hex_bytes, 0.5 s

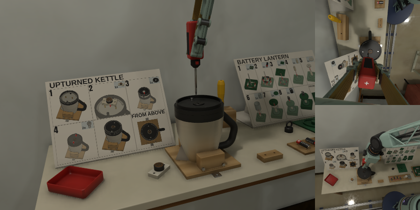R 106 76 794, -22 97 -3, 14 0 -99, 41. Camera 1194, -2 29 96, 100 7 0

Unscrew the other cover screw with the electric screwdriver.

86FACF7FF800800800D1F
